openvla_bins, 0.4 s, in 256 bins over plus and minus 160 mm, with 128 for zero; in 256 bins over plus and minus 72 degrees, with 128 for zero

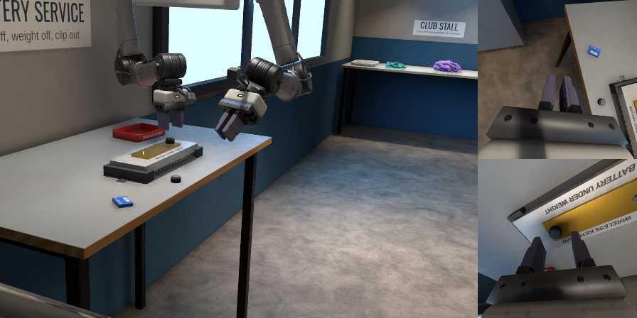R -204 -105 1539, -4 96 28, -62 19 -76, 46. L -29 -62 1175, -52 80 -31, -73 -22 64, 12. Base. Camera 442, 5 -96 -27

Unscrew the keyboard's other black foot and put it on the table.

127 126 134 128 137 131 125 128 128 128 128 128 128 33 128 128 128
